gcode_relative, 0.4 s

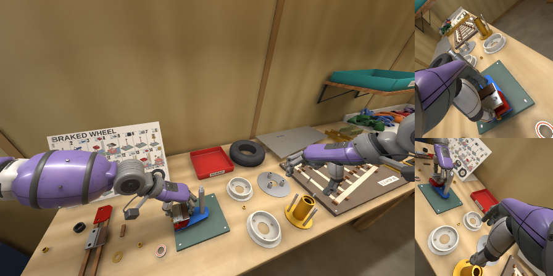R 421 -269 1069, 1 -1 -100, 72 70 0, 74, tips 15 2 124, 24 91 125, 6 91 125, -10 40 66. L 419 99 908, 1 1 -100, -32 95 0, 47, tips 15 -15 125, 24 -77 126, 6 -77 126, -11 -42 56. Base. Head 1 33. Camera 159 2 1374, 84 2 -54, 2 -100 0

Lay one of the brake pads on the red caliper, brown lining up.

T1 G91 G1 X0.0 Y0.0 Z0.0 A0.0 B0.0 C0.0 S74.6
T2 G91 G1 X0.2 Y-0.4 Z-19.9 A0.0 B0.0 C0.0 S32.1
